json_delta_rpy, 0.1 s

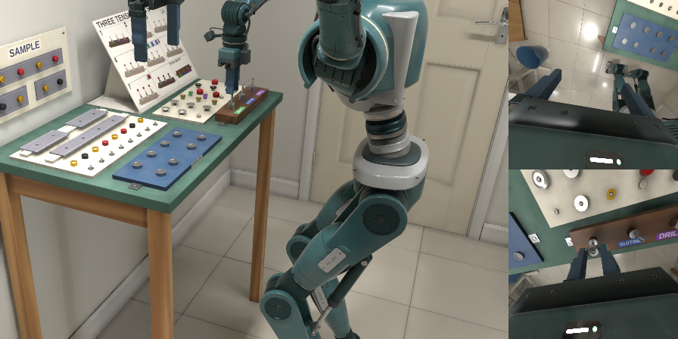R 396 -94 948, 0 0 -100, -3 -100 0, 25. L 333 464 1205, 0 0 -100, 0 -100 0, 110. Base. Camera -126 1332 1466, 26 -85 -45, -95 -32 5

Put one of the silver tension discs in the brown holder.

{"right": {"position": {"x": 0.0, "y": -0.1, "z": -8.9}, "grip": 0.19}}
